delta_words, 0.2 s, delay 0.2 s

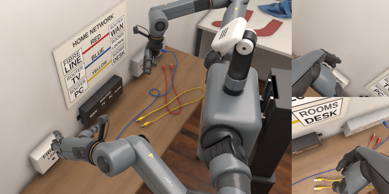R 9 870 1029, -11 73 -67, -6 67 74, 25, tips 17 26 123, 25 68 125, 6 68 124, -13 41 67. L -199 710 562, -12 49 86, 97 -13 21, 96, tips 17 13 122, 29 -106 123, 6 -107 125, -18 -107 121. Base. Camera 1077, 0 71 71, 100 0 0

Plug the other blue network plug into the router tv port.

R left 42 down 4 near 81 tipaway 9 ccw 13 tipleft 4t500500500i500500500m500500500r500500500 L right 0 tipaway 0
